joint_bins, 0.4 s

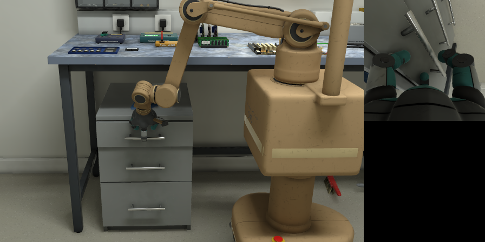R joints 16 82 163 -26 83 -45, 569 -255 61, 0 -46 -89, 86 45 -23, 60, tips 0 -41 120, 35 20 120, -35 20 120. Torso joints 18. Camera 491 1389 709, -4 -94 -35, -100 4 1

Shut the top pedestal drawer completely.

130 128 127 128 127 126 117 128 128 128 128 128 128 130 127 128 128
